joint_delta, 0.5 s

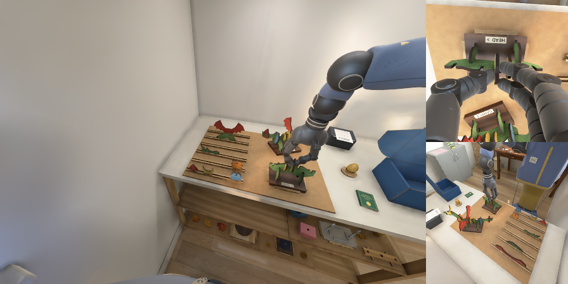R joints 127 40 -120 125 -69 19 82, 627 -186 135, 1 2 -100, 0 100 2, 2, tips 0 -13 176, 15 12 178, -15 11 179. Torso joints 575. Base. Camera 137 20 580, 73 23 -64, 29 -96 0

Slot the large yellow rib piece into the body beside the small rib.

R500500500501500500501514t500491500i500505500m500506499 B500500500
